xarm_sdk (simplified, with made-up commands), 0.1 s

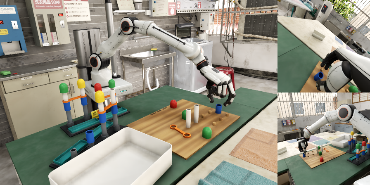R 781 381 897, 6 2 -100, 95 29 6, 54, tips 21 29 176, 34 104 178, 9 105 178, -14 57 94, -30 55 84. Base. Camera 1417 -451 1317, -82 46 -34, 50 86 -6
arm.set_servo_cartesian([781.4, 380.8, 897.2, 176.5, -0.1, 107.1])
arm.set_gripper_position(339)
arm.move_thumb(20.9, 28.7, 176.5)
arm.move_index(33.8, 104.2, 177.8)
arm.move_middle(8.6, 104.5, 178.0)
arm.move_ring(-13.7, 56.8, 93.7)
arm.move_little(-30.5, 55.4, 84.4)
base.move(0.0, 0.0, 0.0)

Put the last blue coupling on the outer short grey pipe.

arm.set_servo_cartesian([781.7, 379.5, 888.9, 176.5, -0.1, 107.1])
arm.set_gripper_position(293)
arm.move_thumb(20.9, 33.7, 176.5)
arm.move_index(33.8, 99.2, 177.8)
arm.move_middle(8.6, 98.5, 178.0)
arm.move_ring(-13.7, 56.6, 93.2)
arm.move_little(-29.9, 54.7, 83.7)
base.move(-0.1, 0.1, 0.0)
